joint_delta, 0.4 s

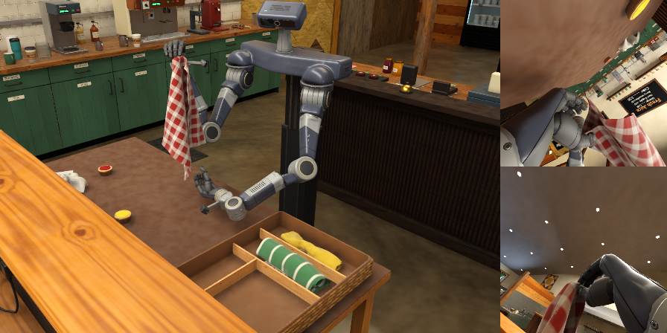R joints -4 52 27 115 69 -71 -26, 480 -131 595, 67 74 -11, 7 8 99, 0, tips 15 43 122, 20 57 125, 4 54 124, -13 50 122, -27 52 110. L joints 21 43 -57 40 132 -89 69, 506 -12 167, -17 -74 65, 10 65 76, 47, tips 15 -16 124, 21 -78 125, 4 -78 125, -13 -78 122, -27 -81 109. Torso joints 649. Base. Camera 1497 1201 964, -65 -62 -44, -69 72 0

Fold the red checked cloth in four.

R501502499499499500502500t504522490i500485494m500494497r500500500l500500500 L491502504487509491513499t500500500i500501500m500500500r500500500l500500500 B500500500
